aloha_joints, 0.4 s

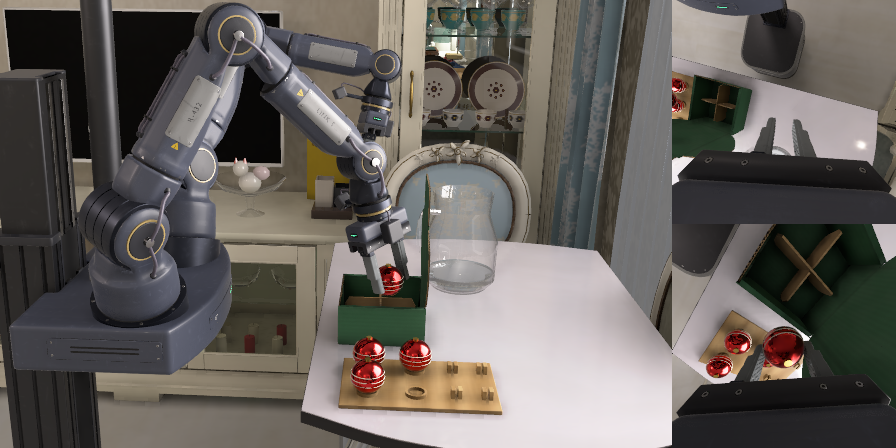R joints -48 44 -29 102 -9 33 78, 483 -31 893, 25 0 -97, 69 70 18, 54. L joints 51 28 52 83 -29 92 13, 421 347 1012, -21 -22 -95, -17 97 -18, 24. Torso joints 486. Base. Camera 451 -1414 1413, -5 96 -29, 100 5 1
[0.895, 0.486, 0.908, 1.448, -0.503, 1.609, 0.219, 0.22, -0.835, 0.768, -0.499, 1.781, -0.162, 0.583, 1.353, 0.49, 0.486, 0.000, 0.000, 0.000]

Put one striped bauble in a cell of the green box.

[0.895, 0.486, 0.908, 1.448, -0.502, 1.609, 0.219, 0.22, -0.931, 0.951, -0.458, 1.555, -0.101, 0.688, 1.475, 0.45, 0.486, 0.000, 0.000, 0.000]
